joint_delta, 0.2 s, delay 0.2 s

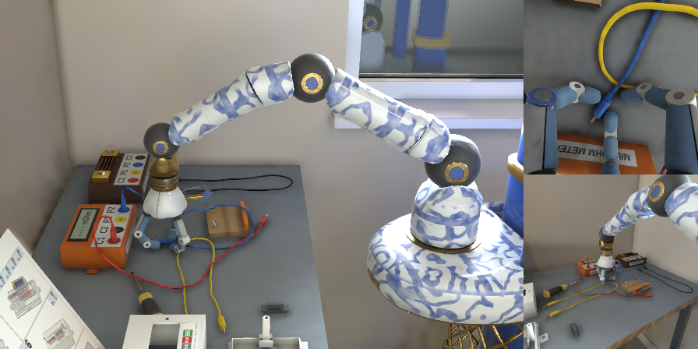R joints 19 54 7 67 -7 59 -73, 631 -156 -1, 1 0 -100, 49 87 0, 29, tips 0 -23 132, 19 11 132, -20 11 132. Torso joints 455. Base. Camera 757 1198 833, -22 -87 -44, -97 24 1

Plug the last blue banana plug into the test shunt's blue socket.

R500498500509500494500502t500500500i501500501m500500500 B500500500
